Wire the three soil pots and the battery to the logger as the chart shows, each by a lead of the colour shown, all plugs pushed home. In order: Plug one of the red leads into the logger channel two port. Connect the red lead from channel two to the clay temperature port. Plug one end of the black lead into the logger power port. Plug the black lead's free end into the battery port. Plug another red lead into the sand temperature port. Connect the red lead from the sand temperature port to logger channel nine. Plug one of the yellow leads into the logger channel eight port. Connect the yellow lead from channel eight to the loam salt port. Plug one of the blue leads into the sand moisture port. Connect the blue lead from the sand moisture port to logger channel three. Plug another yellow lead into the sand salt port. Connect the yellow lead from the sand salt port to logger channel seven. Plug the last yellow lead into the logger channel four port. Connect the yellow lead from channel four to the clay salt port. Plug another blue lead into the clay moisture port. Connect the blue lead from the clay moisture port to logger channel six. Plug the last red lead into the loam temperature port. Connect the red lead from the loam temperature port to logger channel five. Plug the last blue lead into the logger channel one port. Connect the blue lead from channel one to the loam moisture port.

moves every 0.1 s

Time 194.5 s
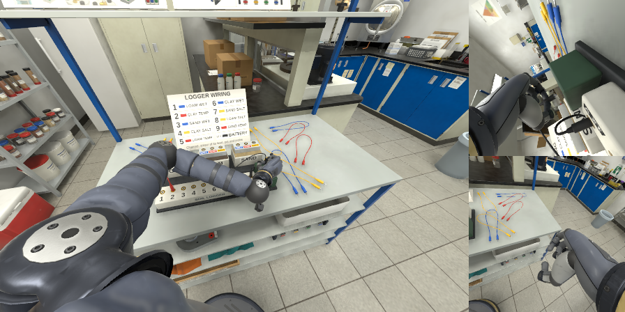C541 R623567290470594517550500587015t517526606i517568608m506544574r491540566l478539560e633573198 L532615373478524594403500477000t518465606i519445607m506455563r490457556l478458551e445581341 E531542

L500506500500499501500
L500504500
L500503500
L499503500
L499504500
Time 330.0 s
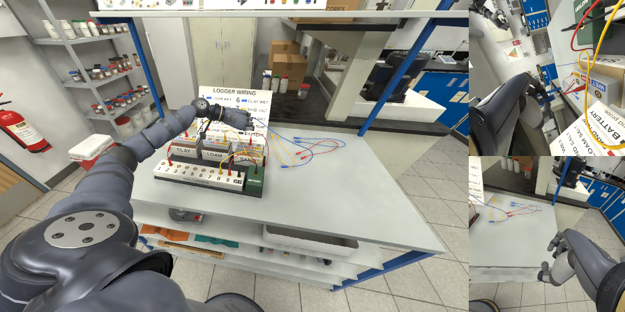C541 R623567290471594517550500587015t517526606i517568608m506544574r491540566l478539560e633573198 L515591402558547567424501565000t517465606i519445608m507455563r490457556l478459551e416579332 E531542

L489526517
L493518510501501500500
L496510506
L498504503
hold
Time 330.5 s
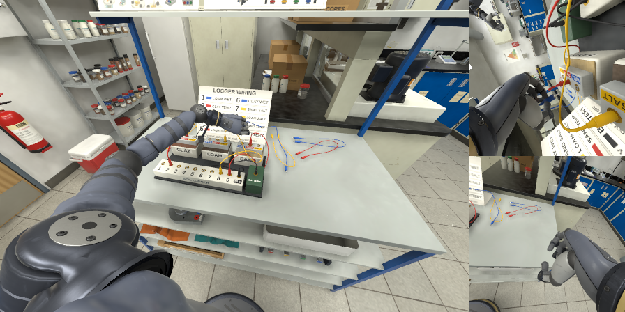C541 R623567290471594517550500587015t517526606i517568608m506544574r491540566l478539560e633573198 L512598407558547566425500566000t517465606i519445608m507455563r490457556l478459551e419583331 E531542

hold
hold
hold
L500505500502500497500
L500510499505500493500
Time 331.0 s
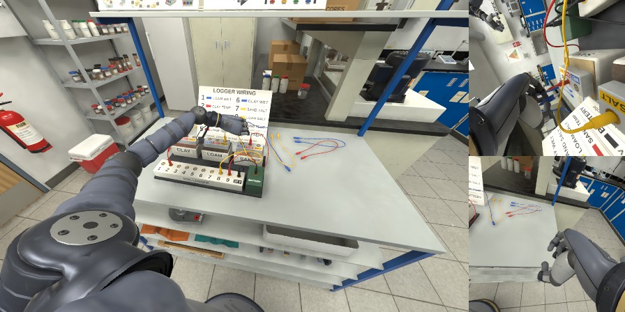C541 R623567290470594517550500587015t517526606i517568608m506544574r491540566l478539560e633573198 L512598407559545567425500566000t517465606i519445608m507455563r490457556l478459551e418584331 E531542

L500513499507500491500
L499514499507500490500
L499513500507500491500
L500510500506499493500t503482489i504517489
L500506500503499496500
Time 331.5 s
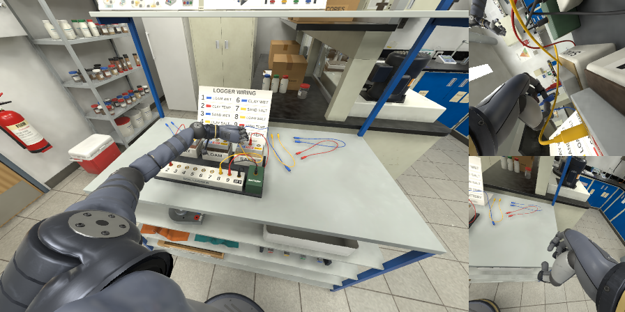C541 R623567290470594517550500587015t517526606i517568608m506544574r491540566l478539560e633573198 L512605407565525572425505566000t517464606i519445608m507455563r490457556l478459551e418594325 E531542

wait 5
L499500500
hold
hold
hold
L500504500501500501500
L500507500
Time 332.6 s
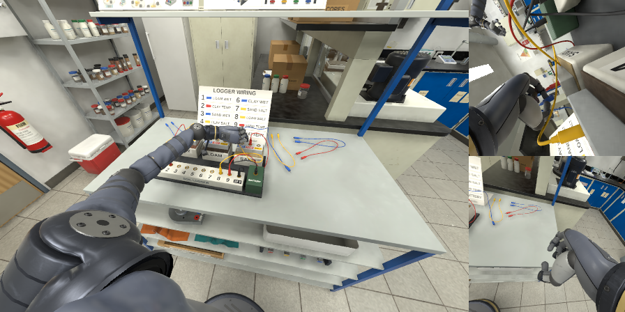C541 R623567290471594517550500587015t517526606i517568608m506544574r491540566l478539560e633573198 L511605407565524572425504566000t517464606i519445608m507455563r490457556l478459551e419595325 E531542

L500507499
L500505500501501500500
L501503500
L501502500500500500500
L500503500
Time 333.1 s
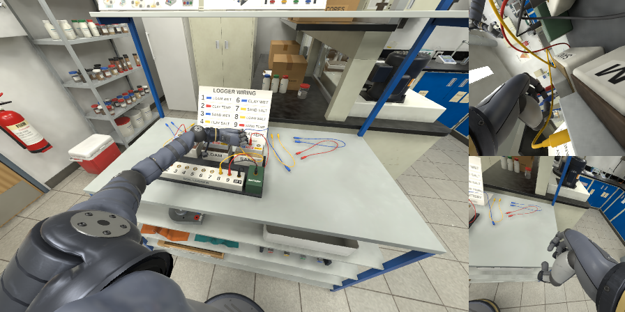C541 R623567290471594517550500587015t517526606i517568608m506544574r491540566l478539560e633573198 L512608407565524572425503567000t517464606i519444608m507455563r490457556l478459551e419597324 E531542

L499504500
L498504498
L496504497
L496505497e494498498
L497505498
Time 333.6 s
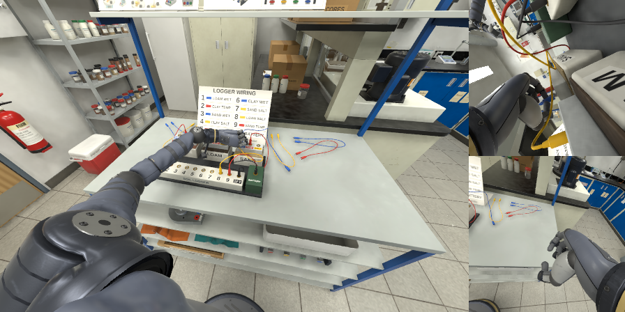C541 R623567290470594517550500587015t517526606i517568608m506544574r491540566l478539560e633573198 L511609406565524572425503566000t517464606i519444608m507455563r490457556l478459551e418597324 E531542

hold
hold
hold
L498506501
L498507501
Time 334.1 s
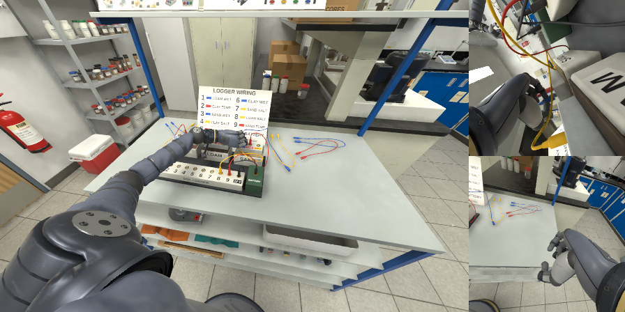C541 R623567290470594517550500587015t517526606i517568608m506544574r491540566l478539560e633573198 L511609406565524572425503566000t517464606i519444608m507455563r490457556l478459551e418596324 E531542

L498508501
L497511501
L498512501
L498512502
L498512503
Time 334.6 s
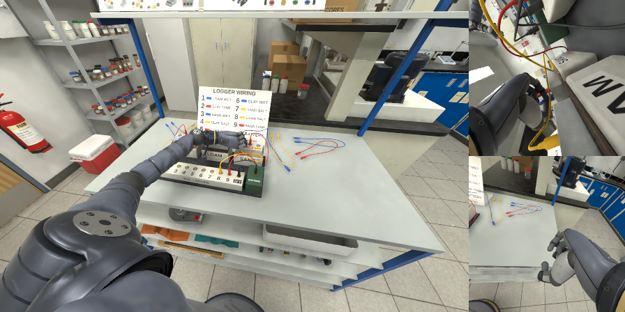C541 R623567290470594518550499587015t517526606i517568608m506544574r491540566l478539560e633573199 L510610406565523572425503566000t516464605i519444608m507455563r490457556l478459551e418598324 E531542

L499512503
L499512502
L499511501
L498510500
L497511499
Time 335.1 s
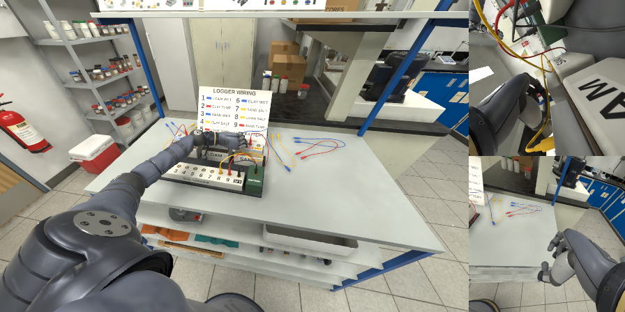C541 R623567290470594518550500587015t517526606i517568608m506544574r491540566l478539560e633573199 L511611406565523572425503566000t515464605i519444608m507455563r490457556l478459551e419598324 E531542

L496511501
L496512502
hold
L498513503
hold
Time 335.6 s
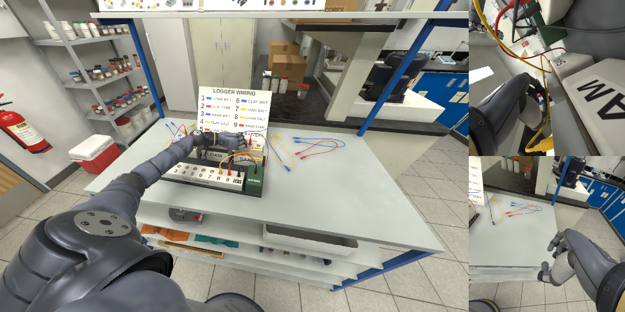C541 R623567290470594518550499587015t517526606i517568608m506544574r491540566l478539560e633573199 L510612406565523572425503566000t515464605i518444608m507455563r490457556l478459551e419598324 E531542

hold
hold
L497508503t505484491i504516489l500500501
L497504503t504493497i502507494m500501504r500502504l501502502
L498504503t503503500i500496498m500500506r500504506l501502505
L498504502t502507503i499492500m500502508r500502505l501502507
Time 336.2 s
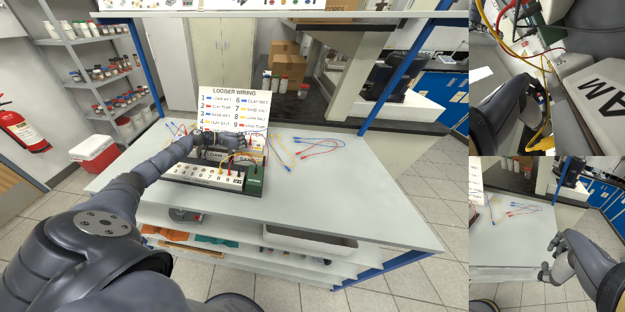C541 R623567290470594517550500587015t517526606i517568608m506544574r491540566l478539560e633573199 L510612406565524572425503566000t516464605i519442607m507456567r490459560l479460553e418598323 E531542

Lt502509503i499492500m500501507l500501506
L498500501t501508501i499494501m500500505r500500502
L497497496i499498500r500500502
L494494492t501502499i500501500r500500502
L490491488t500499499r500500502
